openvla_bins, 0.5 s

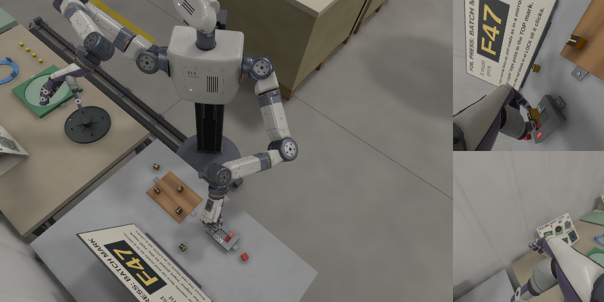R -532 -152 1012, -13 97 20, -99 -11 -9, 96, tips 15 -12 123, 21 106 124, 4 106 125, -13 107 122, -28 104 102. L -37 291 1203, 36 74 57, 66 -63 41, 10, tips 15 -30 125, 16 -64 126, 6 -45 62, -10 -43 56, -22 -42 51. Base. Camera 1251, 5 -50 -86

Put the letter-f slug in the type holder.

128 128 128 128 128 128 255 128 128 128 128 128 128 128 128 128 128 128 128 128 128 128 128 132 137 128 127 130 0 128 128 128 128 128 128 128 128 128 128 128 128 128 128 128 128 128 128
